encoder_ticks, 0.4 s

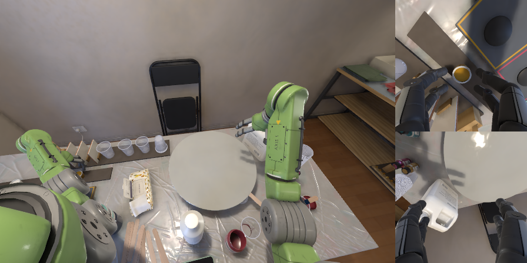R joints -3 -12 90 55 121 147 34, 553 -170 304, 34 2 -94, 0 100 2, 126, tips 18 -74 147, 18 74 147, -18 74 147, -18 -74 147. L joints 59 31 35 27 37 -113 -49, 370 681 71, 0 0 -100, -89 46 0, 51, tips 19 34 146, 18 -34 147, -18 -33 146, -18 34 147. Torso joints 680. Base. Camera 110 13 784, 65 9 -75, 14 -99 0
2011,1907,3074,2669,3420,3720,2433,126,18,-74,147,18,74,147,-18,74,147,-18,-74,147,2720,2399,2444,2358,2470,761,1487,51,19,34,146,18,-34,147,-18,-33,146,-18,34,147,680,0,0,2048

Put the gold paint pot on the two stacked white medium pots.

2011,1907,3074,2668,3420,3720,2434,126,18,-74,147,18,74,147,-18,74,147,-18,-74,147,2722,2414,2391,2355,2441,818,1450,24,19,20,146,18,-19,147,-18,-19,147,-18,19,147,680,0,0,2048
